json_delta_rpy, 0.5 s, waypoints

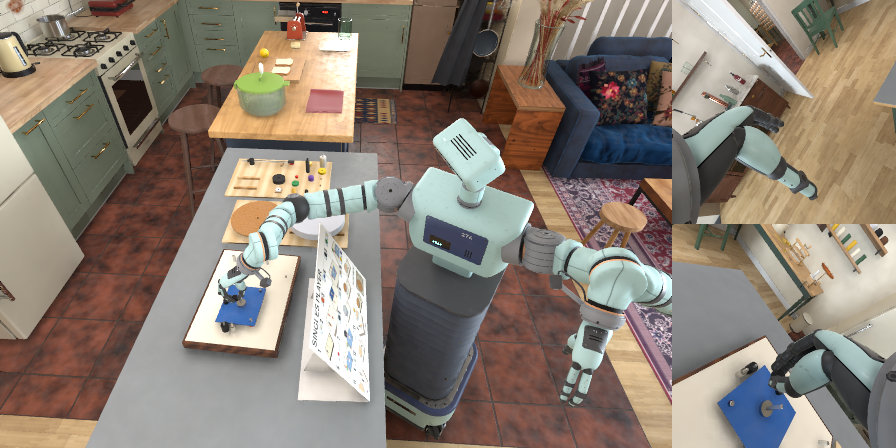R 603 -432 175, 0 0 -100, 67 -74 0, 8, tips 12 28 104, 20 45 104, 6 51 106. L 496 332 391, 0 0 -100, -98 -20 0, 81, tips 13 10 103, 18 -89 104, 3 -90 105. Base. Camera 1032 176 1089, -62 -40 -68, -55 84 1

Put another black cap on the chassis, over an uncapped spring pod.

{"right": {"position": {"x": -11.2, "y": 12.4, "z": -16.8}, "rotation": {"roll": 0.0, "pitch": 0.1, "yaw": 1.4}, "grip": 0.00, "thumb": {"thumb_x": 0.5, "thumb_y": 4.6, "thumb_z": -0.9}, "index": {"index_x": -0.2, "index_y": -0.6, "index_z": -0.2}, "middle": {"middle_x": -0.2, "middle_y": -3.8, "middle_z": -1.3}}, "left": {"position": {"x": -0.1, "y": 0.1, "z": 0.1}, "rotation": {"roll": 0.0, "pitch": -0.1, "yaw": 0.0}}, "base": {"forward": -0.1, "left": 0.0, "turn_left": 0.0}}
